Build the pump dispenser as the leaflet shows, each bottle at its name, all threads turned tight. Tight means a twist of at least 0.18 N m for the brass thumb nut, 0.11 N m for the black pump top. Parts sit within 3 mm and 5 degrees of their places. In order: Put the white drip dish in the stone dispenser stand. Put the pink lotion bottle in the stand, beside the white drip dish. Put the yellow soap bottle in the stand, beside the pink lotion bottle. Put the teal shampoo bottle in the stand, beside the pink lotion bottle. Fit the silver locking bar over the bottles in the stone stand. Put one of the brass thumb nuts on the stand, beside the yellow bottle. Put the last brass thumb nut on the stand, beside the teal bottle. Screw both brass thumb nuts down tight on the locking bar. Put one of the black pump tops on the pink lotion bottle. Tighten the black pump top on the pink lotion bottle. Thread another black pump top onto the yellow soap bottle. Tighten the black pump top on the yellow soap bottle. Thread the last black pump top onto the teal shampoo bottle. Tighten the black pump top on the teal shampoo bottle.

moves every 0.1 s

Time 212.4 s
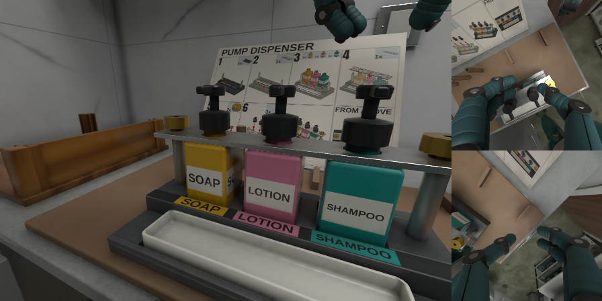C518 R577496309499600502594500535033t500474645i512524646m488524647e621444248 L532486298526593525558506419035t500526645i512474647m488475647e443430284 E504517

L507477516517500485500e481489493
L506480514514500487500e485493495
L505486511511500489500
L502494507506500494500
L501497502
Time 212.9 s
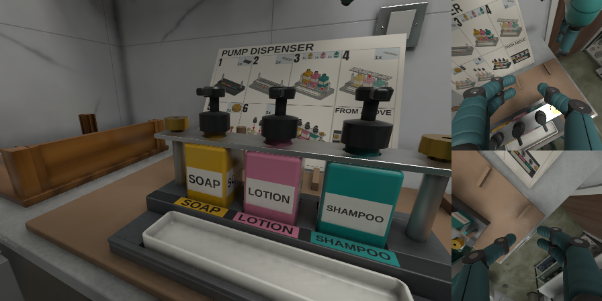C518 R577496309499600502594500535033t500474645i512524646m488524647e621444248 L535478305544578545560512421035t500526645i512474647m488475647e436427282 E504517

hold
hold
hold
hold
hold
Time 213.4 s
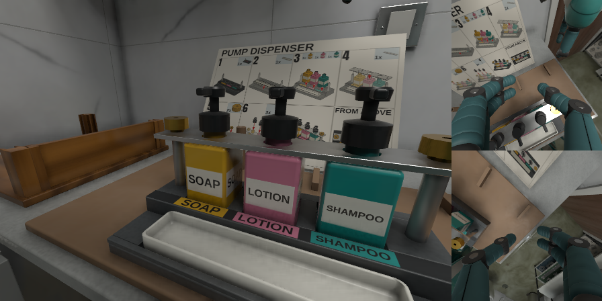C518 R577496309499600502594500535033t500474645i512524646m488524647e621444248 L535477305544577546560513421035t500526645i512474647m488475647e436427282 E504517

hold
hold
hold
hold
hold
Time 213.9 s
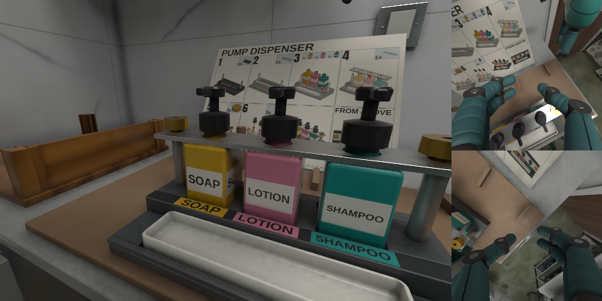C518 R577496309499600502594500535033t500474645i512524646m488524647e621444248 L535477305544577545560513421035t500526645i512474647m488475647e436427282 E504517

done
